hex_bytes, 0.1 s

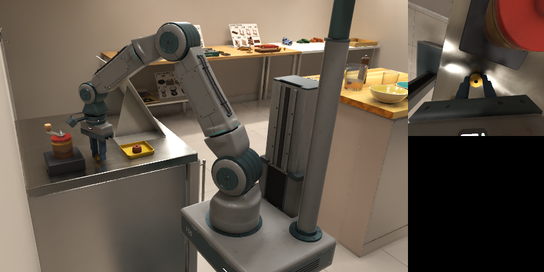R -343 532 1086, -1 100 0, -82 -1 58, 28. Base. Camera 552, 1 38 92, 100 -3 0

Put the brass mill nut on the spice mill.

83883970C8078045BAFEF800800800
